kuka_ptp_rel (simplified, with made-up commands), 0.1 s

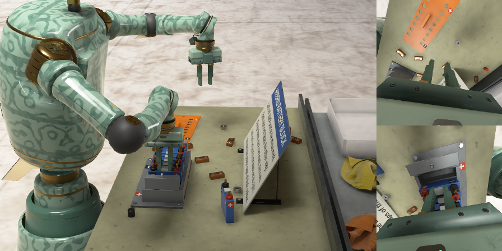R joints 74 38 -88 123 99 -108 30, 372 -124 92, -1 0 -100, -100 -1 1, 20. L joints 74 64 -60 112 125 -123 18, 460 332 212, -1 -1 -100, 93 37 -1, 26. Torso joints 259. Base. Camera 616 -1701 875, -10 92 -38, 99 10 -2

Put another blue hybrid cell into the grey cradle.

R: PTP_REL {A1 -0.15, A2 0.00, A3 -0.01, A4 -0.11, A5 -0.20, A6 0.11, A7 -0.15}
R: GRIP(34.6)
